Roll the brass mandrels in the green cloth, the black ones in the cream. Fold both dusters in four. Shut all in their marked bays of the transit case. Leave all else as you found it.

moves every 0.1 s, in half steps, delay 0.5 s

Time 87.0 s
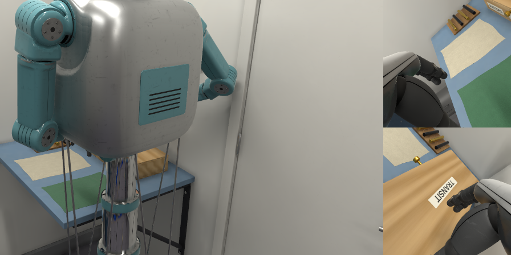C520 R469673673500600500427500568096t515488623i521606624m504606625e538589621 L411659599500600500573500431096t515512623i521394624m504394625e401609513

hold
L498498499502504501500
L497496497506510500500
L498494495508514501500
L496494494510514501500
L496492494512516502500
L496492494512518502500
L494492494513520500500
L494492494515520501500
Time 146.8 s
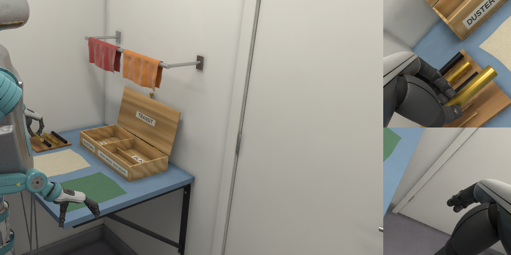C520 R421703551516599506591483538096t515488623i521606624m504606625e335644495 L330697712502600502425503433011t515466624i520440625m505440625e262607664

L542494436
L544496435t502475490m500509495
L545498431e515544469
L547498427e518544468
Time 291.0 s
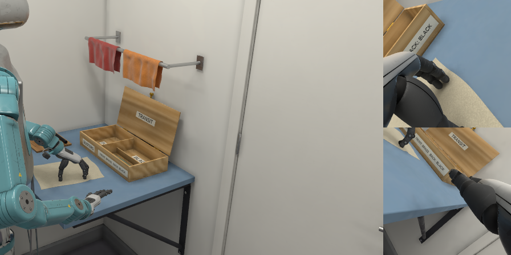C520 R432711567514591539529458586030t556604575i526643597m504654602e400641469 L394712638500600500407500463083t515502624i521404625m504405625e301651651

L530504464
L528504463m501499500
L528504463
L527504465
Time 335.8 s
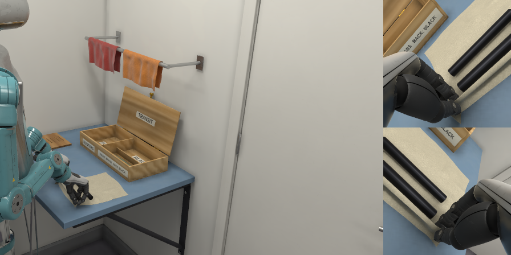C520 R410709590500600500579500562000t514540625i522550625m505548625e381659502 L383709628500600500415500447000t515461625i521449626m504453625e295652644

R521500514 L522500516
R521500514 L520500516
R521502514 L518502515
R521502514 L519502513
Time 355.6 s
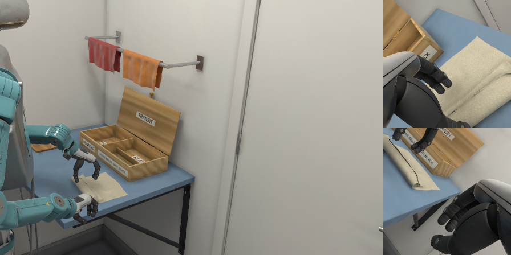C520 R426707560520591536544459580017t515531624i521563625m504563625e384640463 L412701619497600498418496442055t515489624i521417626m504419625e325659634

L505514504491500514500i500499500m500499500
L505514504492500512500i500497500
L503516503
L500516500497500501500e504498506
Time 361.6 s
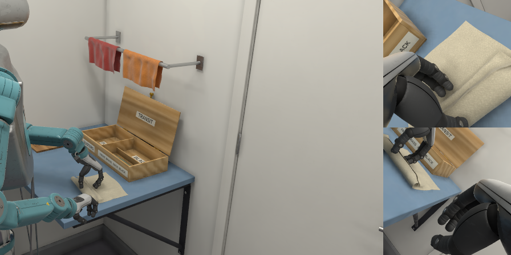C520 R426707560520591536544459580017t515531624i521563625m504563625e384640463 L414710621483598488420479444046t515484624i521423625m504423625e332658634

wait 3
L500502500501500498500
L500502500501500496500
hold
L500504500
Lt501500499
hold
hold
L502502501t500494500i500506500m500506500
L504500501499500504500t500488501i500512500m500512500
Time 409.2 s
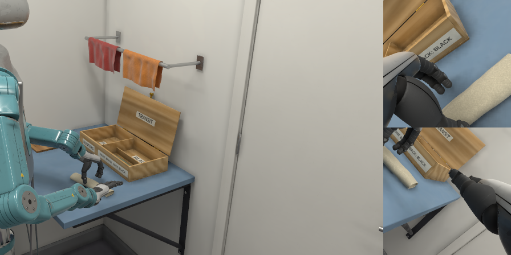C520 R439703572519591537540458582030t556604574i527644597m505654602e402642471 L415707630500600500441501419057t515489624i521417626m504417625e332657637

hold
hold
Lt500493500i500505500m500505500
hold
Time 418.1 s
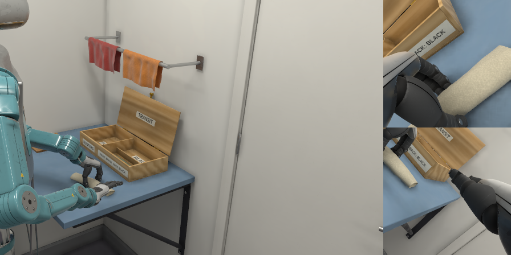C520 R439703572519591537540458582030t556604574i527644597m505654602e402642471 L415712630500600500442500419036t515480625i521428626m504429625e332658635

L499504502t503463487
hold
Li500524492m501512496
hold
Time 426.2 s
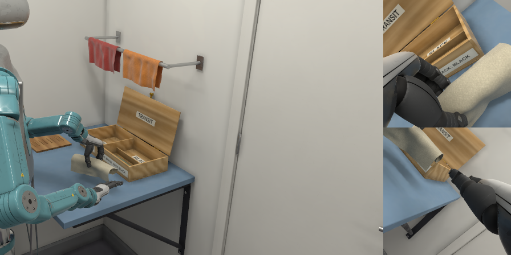C520 R439703572519591537540459582030t556604574i527644597m505654602e402642471 L417688633500600500442500419032t516479625i521432626m504432626e335656638

L520478545506506496500
L523480550506506496500
L523482548506506496500
L523484548506508496500
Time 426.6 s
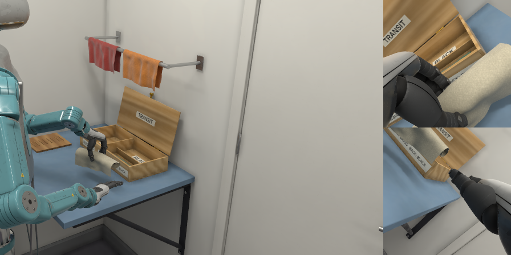C520 R439703572519591537540459582030t556604574i527644597m505654602e402642471 L420684638502600503438504421032t516479625i521432626m504432626e336655641

L524490547506508494500e504484531
L526492545506506494500e503484529
L525494543505506493500e505486523
L525496543505506493500
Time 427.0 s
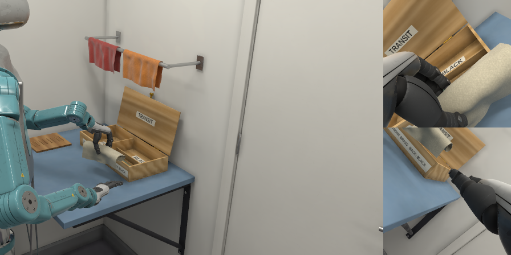C520 R439703572519591537540459582030t556604574i527644597m505654602e402642471 L424680648506600507435509425032t516479625i521432626m504432626e337653647

L525496543507506492500
L525496543507506492500
L527496543507506492500
L528496542506504494500
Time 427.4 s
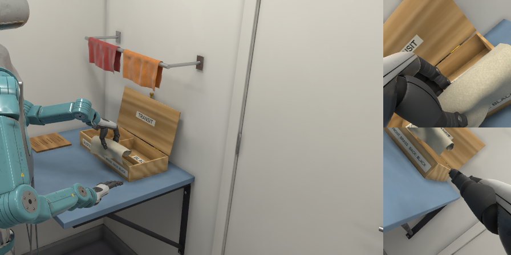C520 R439703573519591537540459582030t556604574i527644597m505654602e402642471 L430679659510599511432515429032t516479625i521432626m504432626e338650653

L526498541506504494500
L527496539507506492500
L527496539507506492500
L527498537505506493500
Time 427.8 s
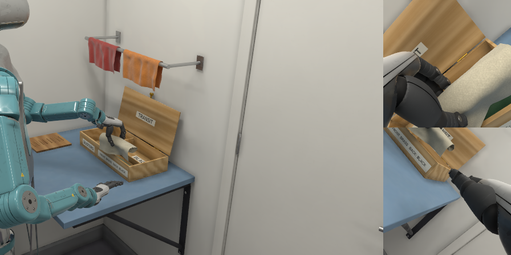C520 R439703572519591537540459582030t556604574i527644597m505654602e402642471 L436679668516598515429522433032t516479625i521432626m504432626e338648657

L528498535505506493500
L527498533506504494500
L525498530506504494500
L524500528505504493500e518488509
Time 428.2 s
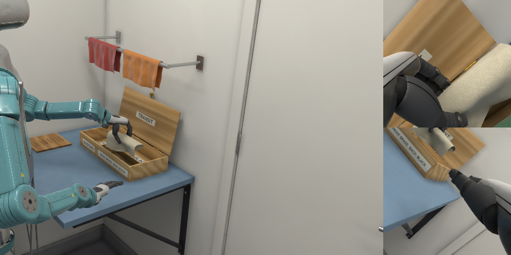C520 R439703572519591537540459582030t556604574i527644597m505654602e402642471 L442679677521596519428528437032t516479625i521432626m504432626e340646660

L525502526504502495500e521488505
L525506526503500497500e524490498
L524510521504500495500e525492494
L523514519
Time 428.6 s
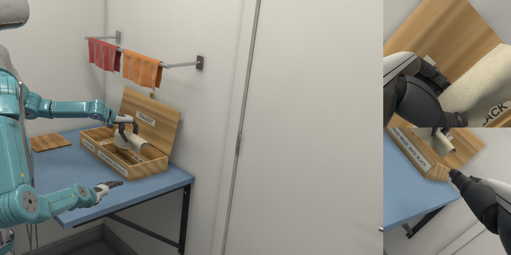C520 R439703572519591537540459582030t556604574i527644597m505654602e402642471 L448679685526594522427534440032t516479625i521432626m504433626e344643661

L521514518503500497500
L519514517501500496500
L517512517501500496500
L516510514503500497500
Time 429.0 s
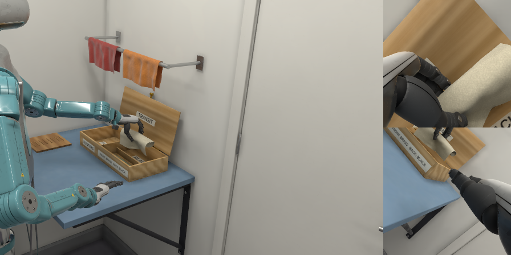C520 R439703573519591537540459582030t556604574i527644597m505654602e402642471 L454681691529593524428538442032t516479625i521432626m504433626e348641662

L512506508
hold
hold
hold
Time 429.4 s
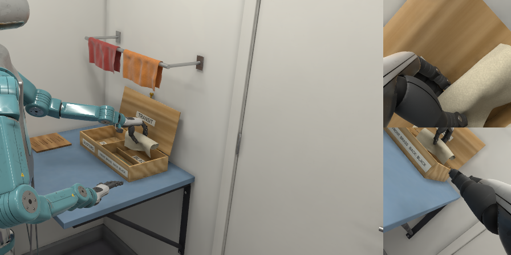C520 R439703572519591537540459582030t556604574i527644597m505654602e402642471 L459685696532591525429541443032t516479625i521432626m504433626e354639660

hold
L498496499
hold
hold
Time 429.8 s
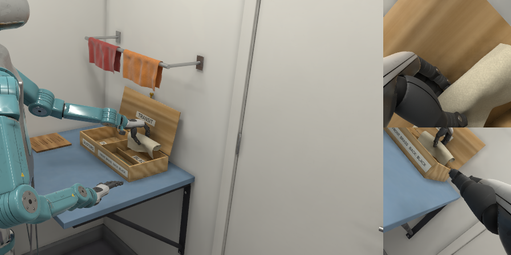C520 R439703572519591537540459582030t556604574i527644597m505654602e402642471 L461687697533591526429542443032t516479625i521432626m504433626e357638658

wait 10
L500500500
L501506498
L501508498
L501508498
L501506498500502500500
L499506497
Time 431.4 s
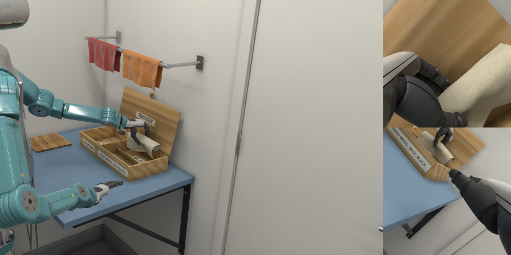C520 R439703572519591537540459582030t556604574i527644597m505654602e402642471 L461687697533591526429542443032t516479625i521432626m504433626e357638658

L499508497
L499508497
L501508498
L501508498500502500500
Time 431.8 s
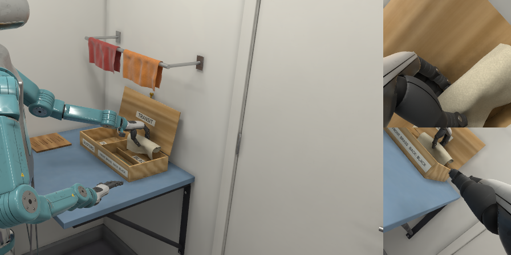C520 R439703572519591537540459582030t556604574i527644597m505654602e402642471 L461690697533591526429542443032t516479625i521432626m504433626e358638657

L501506498
L498506499
L501506498
L501508498
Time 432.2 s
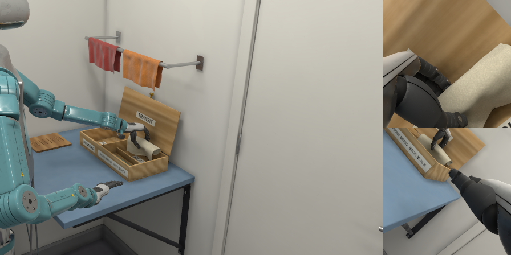C520 R439703572519591537540459582030t556604574i527644597m505654602e402642471 L461692697533591526429542444032t516479625i521432626m504433626e359639656

L501508498
L498508499
L498506499
L498508499
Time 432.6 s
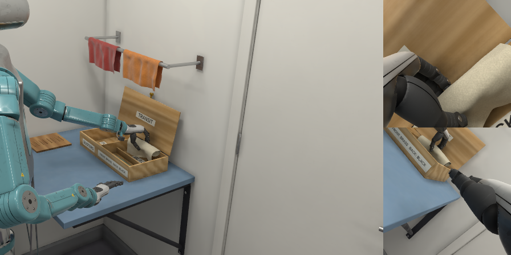C520 R439703572519591537540459582030t556604574i527644597m505654602e402642471 L461694697533591526428542445032t516479625i521432626m504433626e359638655

L499508497
L499508497
L497506497
L496504494
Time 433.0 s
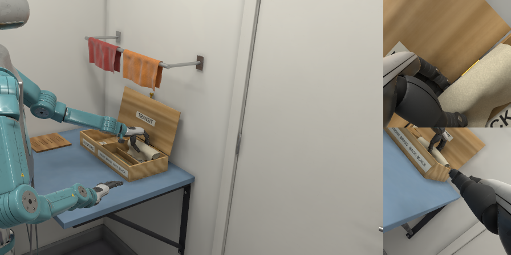C520 R439703572519591537540459582030t556604574i527644597m505654602e402642471 L461697697533591526428542445032t516479625i521432626m504433626e361638654

L494504494
L492502493
L492502493
L492502493
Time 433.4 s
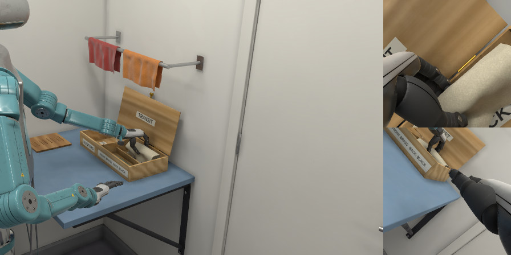C520 R439703572519591537540459582030t556604574i527644597m505654602e402642471 L460699696533591526428542445032t516479625i521432626m504433626e362638653

L492500493
L490500492
L492500493
hold
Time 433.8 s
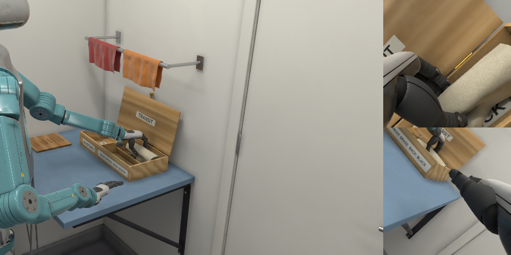C520 R439703572519591537540459582030t556604574i527644597m505654602e402642471 L459701695533591526428542445032t516479625i521432626m504433626e360640652

hold
L500496500
hold
hold
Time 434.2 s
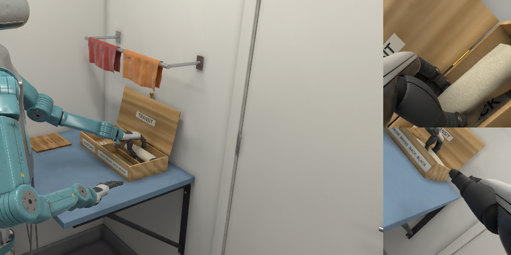C520 R439703572519591537540459582030t556604574i527644597m505654602e402642471 L457702693533591526428542445032t516479625i521432626m504433626e358642652

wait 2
L502500501
L504502501
L504504501
L505504504
L504504506
L505504504
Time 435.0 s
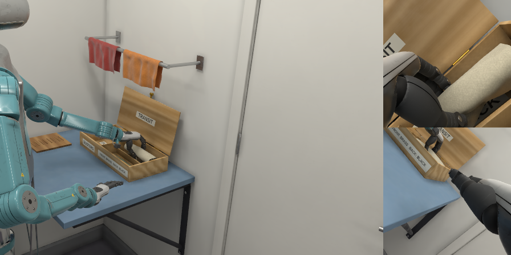C520 R439703572519591537540459582030t556604574i527644597m505654602e402642471 L457702693533591526428542445032t516479625i521432626m504433626e357642652

L506504502
L506502502
hold
hold
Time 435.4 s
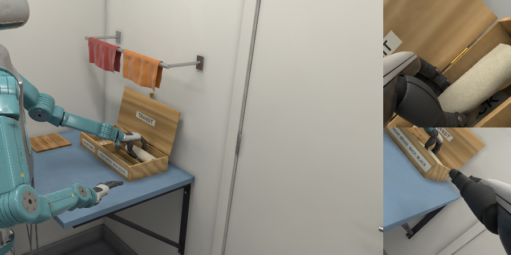C520 R439703572519591537540459582030t556604574i527644597m505654602e402642471 L458703694533591526428542445032t516479625i521432626m504433626e360641651

hold
L500500500
Lt502469491i500518494m501510496
Lt500484496i500507497m501502498
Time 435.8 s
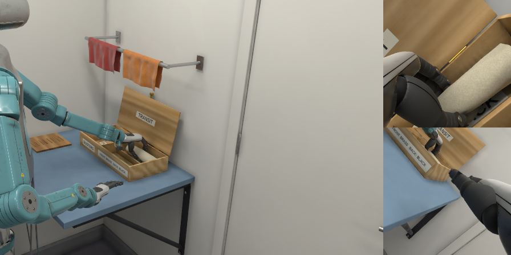C520 R439703572519591537540459582030t556604574i527644597m505654602e402642471 L459705695533591526428542445032t516479625i521432626m504433626e363639650

Lt499498499i500497499m500495499
Lt499500499i500495499m500494499
Li500494500m500494500
Lt500503500i500496500
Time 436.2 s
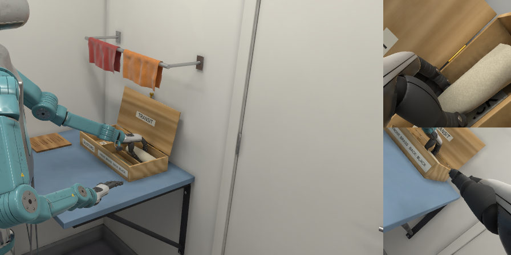C520 R439703572519591537540459582030t556604574i527644597m505654602e402642471 L459705695533591526428542445032t516479625i521432626m504433626e364639650

Lm500499500
hold
hold
hold
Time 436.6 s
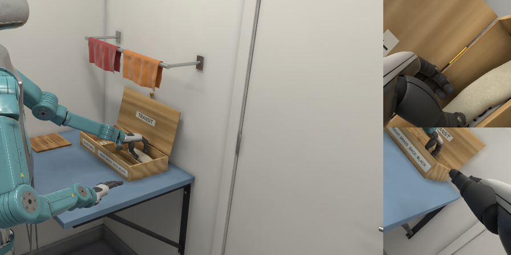C520 R439703572519591537540458582030t556604574i527644597m505654602e402642471 L459704695534591526428542445034t515478624i521429625m504428625e364638650

L500502500
hold
hold
hold
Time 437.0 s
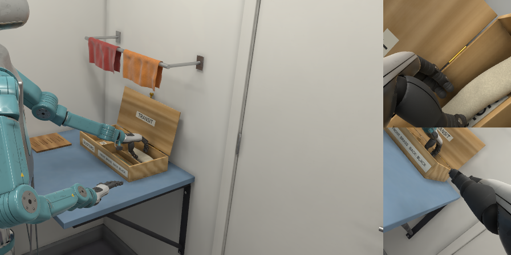C520 R439703572519591537540459582030t556604574i527644597m505654602e402642471 L459704695533591526428542445038t515480624i521426625m504426625e364639650

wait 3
Rt501499500i500499501
Rt515486508i498493508m500495505
Rt522458526i497484515m500484514
Rt507429542i495469523m500469520
Rt468410543i496469520m499465518
Rt445420528m499468511
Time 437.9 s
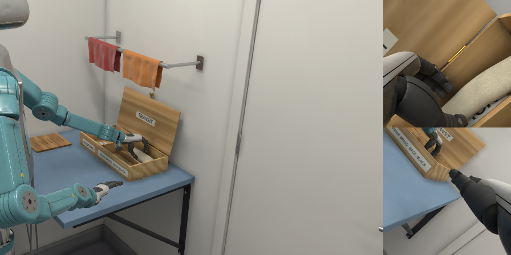C520 R439703572519591537540458582030t556604574i527644597m505654602e402642471 L459705695533591526428542445038t515480624i521426625m504426625e364638650

Rt451452510i499489505m500481504
Rt473473498
hold
R502496501t493502499i500491501m500495500 L500496500
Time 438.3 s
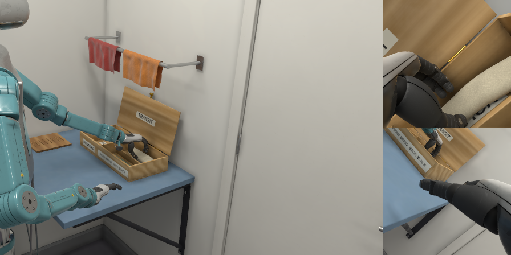C520 R439703572519591537540459582056t575556606i523622616m505632618e402642471 L459705695533591526428542445038t515480624i521426625m504426625e364638650

R505482504503500499500t494512500i500486501m500490500 L498480499
R506466508505500498500t496516501i500484501m500487500 L498462499
R507458511505502498500t498514500i500487500m500487500 L495452496
R510454514505502498500t500513500i500487500m500487500 L493448495
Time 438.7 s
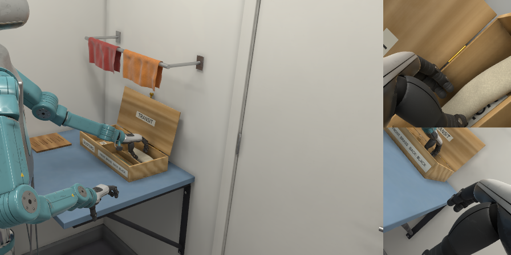C520 R439703572519591537540458582096t521492624i521606624m504607625e402642471 L459705695533591526428542445038t515480624i521426625m504426625e364638650

R511450517507502498500t500513500i500487500m500488500 L491446495501500498500e463506532
R510448519508502496500t500506500i500494500m500488500 L487442495e462504531
R512444521508502496500t500504500i500495500m500489500 L475442491503500497500e455508525
R511442523508502496500t500503500i500497500m500495500 L468442489505500493500e448510520
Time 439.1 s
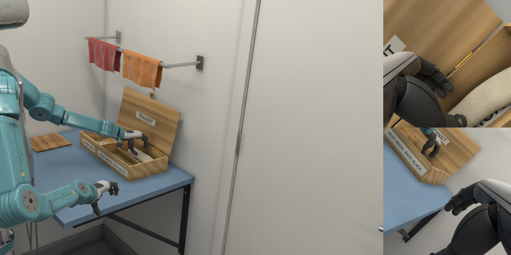C520 R440698574520590539540456581076t515502624i521591625m504596625e402641470 L459699695533591526428542445038t515480624i521426625m504426625e360640652

R510442525508500494500m500496500 L460444488505498491500
R511440529508500494500t500499500i500499500m499500500 L452444487505498491500
R513440530510502497500t500508499i500494499m500496499 L447444488507498492500
R512442532510502497500t500502500i500499500m500499500 L445446487507500492500
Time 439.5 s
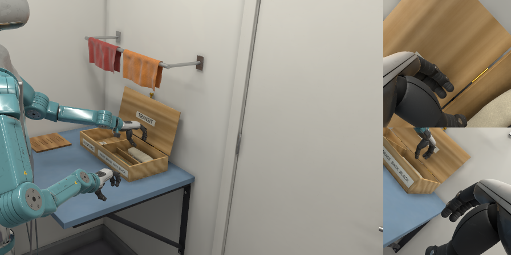C520 R442687578523587543540452578050t515515624i521578625m504581625e405639470 L456687694534590526429543445038t515480624i521426625m504426625e352642658

R512444532510504495500t500509499i500495500m500497500 L445446487507500492500
R511444534511504493500t500498501i500503501m500501501 L445448487507500492500
R508444537511504493500 L444452491508498490500e442496514
R508448539511504493500 L446456492508500490500
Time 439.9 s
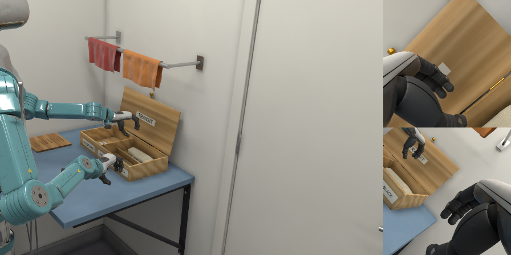C520 R445674584526584548539446574045t515516624i521576625m504576625e409638471 L447674691539587531432550446038t515480624i521426625m504426625e339645662

R507450541511504493500t500498500i500501500 L446456492508500490500
R505452540509506493500e509516541 L445458493507500492500
R505456540508506494500e508516543 L445462493507500492500
R505460540510504495500e506518544 L449466495505500491500
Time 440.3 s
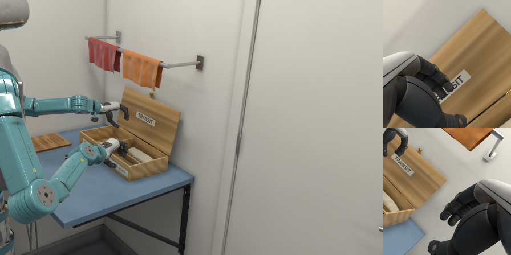C520 R447661591530579553539439569037t515521624i521573625m504574625e411640476 L435662688545582535435557449038t515480624i521426625m504426625e326645665

R504464537508502494500e504518544 L451470495505500493500
R503466535508504494500e502514541 L455474495506500494500
R501470532508504496500e501510539 L460476494506498494500
R501476526505502498500e499508532 L467482497504498495500
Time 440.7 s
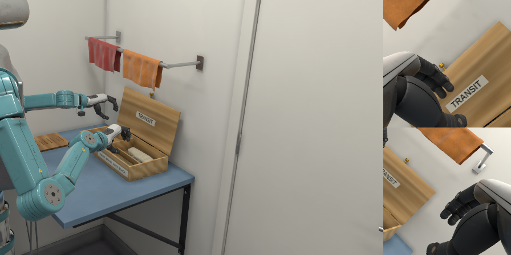C520 R449650600536573558538432563042t515518625i521575626m504575625e413644484 L423653686550577540440564452038t515480624i521426625m504426625e313643667

R502488513e498506516 L482490498
Re501502504
hold
hold
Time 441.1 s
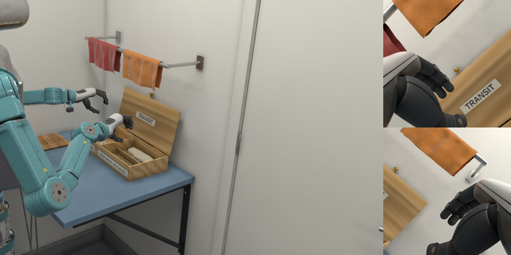C520 R450642608540568561538427557042t515518625i521575626m504575625e414648493 L413646685554572543443569455038t515480624i521426625m504426625e302640668

R497480508500502500500t500502500i500499500m500499500 L500480500t500499500i500499500
R493460514497504501500t500506499i500496499m500498499 L503458499499500502500t500495499i500502500m500501500
R491448518495504502500t500502500i500498500m500498500 L503444497497500503500t500499500i500501500
R495442521494504504500t500505499i500497499 L504438495496502505500t500497500e527476533
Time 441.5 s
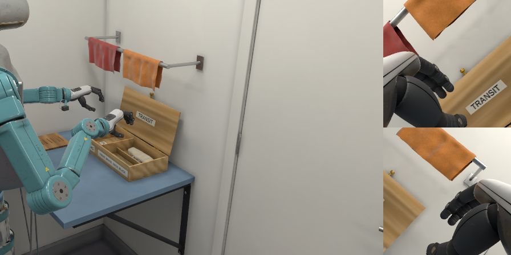C520 R450640610541567562537426556042t515518625i521575626m504575625e414649498 L409644685555571544445571456038t515480624i521426625m504426625e298639668

R496438524494504504500t500499500i500501500 L505434493496502505500t500502501e533476533
R496434528494504504500 L507430492496500505500e544480530
R499432532494506504500 L509428493496500505500
R503430535494506504500 L509426493496500505500t500501500
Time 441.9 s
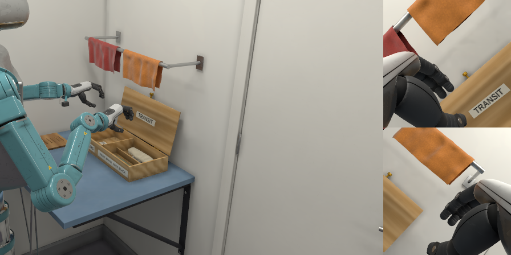C520 R449635612542568560539427556037t515521624i521573625m504574625e416648501 L409638685555571544444570455036t515478624i521427625m504426625e299638670

R506430536494506504500 L510424491496500505500
R508428539494506504500e544440575 L510422489496500505500
R509428539494506504500e557418562 L513424488495500507500
R513428541494506504500e555406553 L515426488495500507500
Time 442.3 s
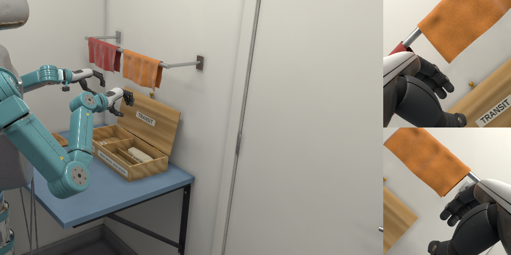C520 R448621618541572556543430558036t515522624i521573625m504573625e423645514 L411623683552575541442567454036t515479625i521427625m504427625e306633676

R515430541494506506500e548398551 L517426489495500507500
R517430542491506507500e532402554 L518426491494500506500
R521428543490508511500e512410563 L528426499492500510500
R526426547489508513500 L542424508490500511500
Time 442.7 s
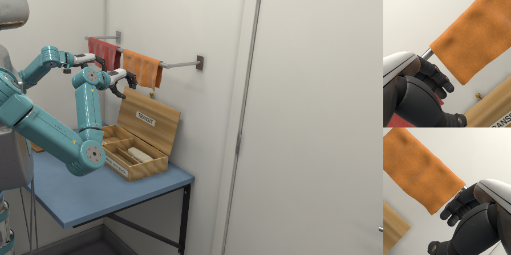C520 R449606626541576551548435559037t515521624i521573625m504573625e431635532 L413607681549578539439563452037t515479625i521427625m504427625e321629681

R531434551487506512500 L553432517490500511500
R535448552488504511500e492412548 L557446524492500512500
R538468549488504511500e494414528 L555468530492500512500
R544484545490504511500e493420519 L554486534490500509500
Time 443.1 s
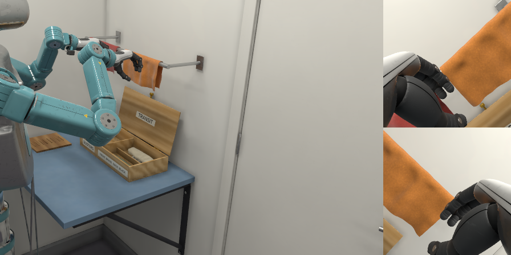C520 R453591635540581544554441560037t515521624i521573625m504573625e441614543 L416591679545582535436557449037t515479625i521427625m504427625e340620684

R546496544490502509500e490426518 L550496539490500509500
R547502542490500509500e483432519 L547502540492500510500
R541510535493500508500e480448521 L541512534495500507500
R531516526496500505500e483468517 L531518526496500505500
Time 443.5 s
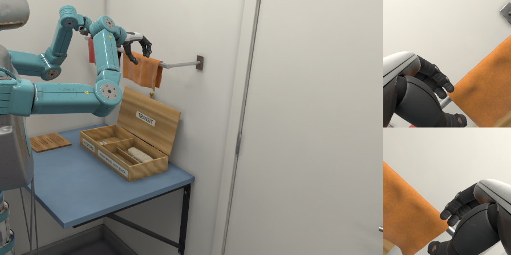C520 R460578645533588533562453563037t515521624i521573625m504573625e440595557 L427578683536589529430546445037t515479625i521427625m504427625e357606683

R519514513e493488508 L516514516
L504504506
hold
hold
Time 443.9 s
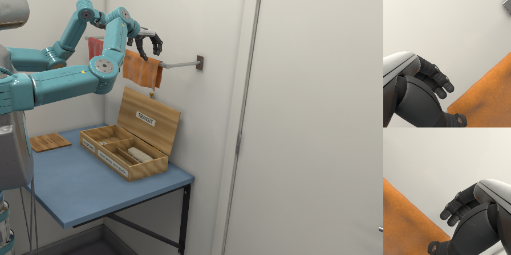C520 R469577654526593525567464565037t515521624i521573625m504573625e437578561 L438577690528593523427536442037t515479625i521427625m504427625e363599681

hold
hold
R501506503499500502500 L500506500
R504512506 L500510500
